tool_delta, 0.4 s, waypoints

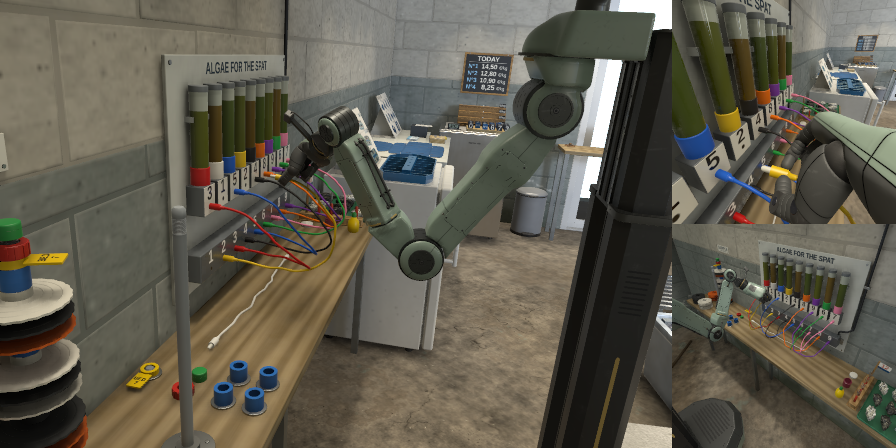R -116 324 1304, -58 81 13, 15 -6 99, 2, tips 22 40 128, 25 67 131, 8 54 76, -13 51 67. Camera 1400, 2 31 95, 100 -5 0

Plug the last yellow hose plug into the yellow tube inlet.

R513558555492483515498t502510496i502490495m500500500r500500501
